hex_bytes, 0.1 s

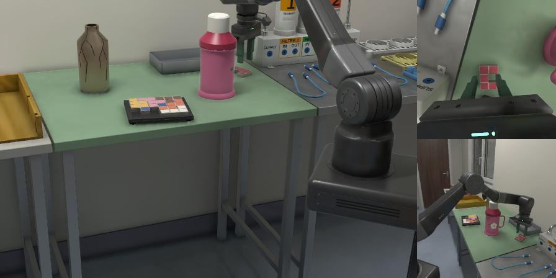R 140 618 2115, 0 100 1, -65 1 -76, 41. Base. Camera 680, 1 40 92, 100 -2 0

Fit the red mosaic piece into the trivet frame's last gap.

7CF7E382D7EF808837A10800800800
